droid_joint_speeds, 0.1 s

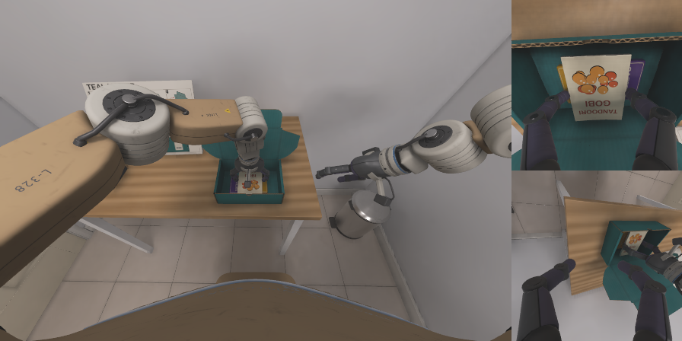R joints 104 60 -102 134 -56 -9 69, 376 -217 1041, 36 39 -85, -13 92 37, 65, tips 0 -41 146, 0 41 146. L joints 91 -15 -115 54 -66 5 72, 461 18 913, 17 0 -99, 1 100 0, 85, tips 0 52 146, 0 -50 146. Torso joints 571. Base. Head 0 52. Camera 94 -3 1433, 62 0 -79, 0 -100 0

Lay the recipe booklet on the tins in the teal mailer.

[0.00, 0.00, 0.00, 0.00, 0.00, 0.00, 0.00, 0.48, 0.000, 0.000, 0.000, 0.000, 0.000, 0.000, 0.00, 0.00, 0.00, 0.00, 0.00, 0.00, 0.00, 0.44, 0.000, 0.000, 0.000, 0.000, 0.000, 0.000, 0.000, 0.000, 0.000, 0.00, 0.00, 0.00]
